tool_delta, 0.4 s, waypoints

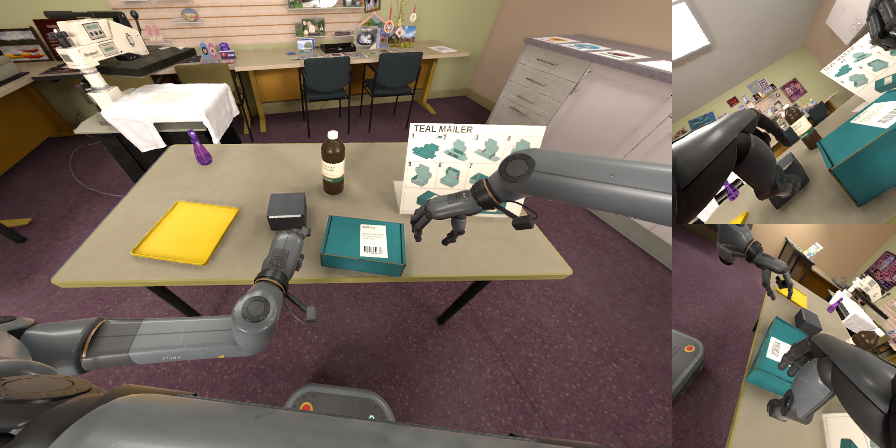R 236 434 337, -1 100 -5, -95 0 32, 45, tips 17 16 123, 26 77 125, 6 77 125, -15 78 121. L -85 459 332, 10 73 68, -13 68 -72, 28, tips 17 -16 123, 26 -77 125, 6 -44 75, -13 -40 67. Base. Head 6 49. Camera 1309, 0 75 66, 100 0 0

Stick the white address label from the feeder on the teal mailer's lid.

done
